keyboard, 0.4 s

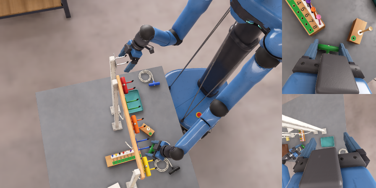R 5 1484 725, -47 82 -33, -30 20 93, 94. L 167 1780 328, -52 82 24, 44 1 90, 69. Base. Camera 1804, 6 94 35, 100 -6 0

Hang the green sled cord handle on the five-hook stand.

L> d2 r58 w1 k3 e5 j1 x11
